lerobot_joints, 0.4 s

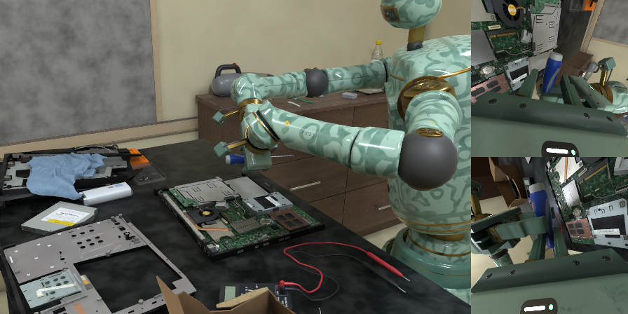R joints 100 -18 -79 50 -82 74 11, 487 281 159, -33 72 -61, 28 -55 -79, 17. L joints 91 87 -74 116 138 -57 -121, 517 298 160, 38 -68 -62, 29 -55 78, 46. Torso joints 168. Camera 288 1239 532, 24 -90 -36, -96 -26 1
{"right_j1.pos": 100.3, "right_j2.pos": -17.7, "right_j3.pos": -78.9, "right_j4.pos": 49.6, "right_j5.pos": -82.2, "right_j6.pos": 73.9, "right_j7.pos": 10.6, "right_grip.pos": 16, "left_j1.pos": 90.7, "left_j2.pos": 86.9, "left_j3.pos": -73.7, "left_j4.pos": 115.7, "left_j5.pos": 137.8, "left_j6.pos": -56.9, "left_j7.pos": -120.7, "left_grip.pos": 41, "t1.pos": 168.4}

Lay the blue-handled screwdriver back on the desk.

{"right_j1.pos": 100.2, "right_j2.pos": -17.7, "right_j3.pos": -78.8, "right_j4.pos": 49.6, "right_j5.pos": -82.2, "right_j6.pos": 73.9, "right_j7.pos": 10.6, "right_grip.pos": 0, "left_j1.pos": 90.7, "left_j2.pos": 86.9, "left_j3.pos": -73.7, "left_j4.pos": 115.6, "left_j5.pos": 137.9, "left_j6.pos": -57.0, "left_j7.pos": -120.8, "left_grip.pos": 7, "t1.pos": 168.4}
